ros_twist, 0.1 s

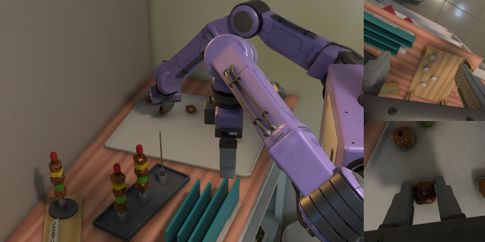R 587 -565 36, 19 -51 -84, -94 -34 0, 34. L 342 164 402, 0 0 -100, 0 100 0, 94. Base. Camera 313 1070 1089, 11 -82 -56, -99 -11 -3

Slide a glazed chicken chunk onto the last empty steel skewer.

right_twist: {linear: {x: -0.020, y: 0.141, z: 0.155}, angular: {x: 0.00, y: -0.01, z: 0.20}}
right_gripper: {position: 0.030}
left_twist: {linear: {x: 0.000, y: 0.000, z: 0.000}, angular: {x: 0.00, y: 0.00, z: 0.00}}
left_gripper: {position: 0.094}
cmd_vel: {linear: {x: 0.000, y: 0.000}, angular: {z: 0.00}}
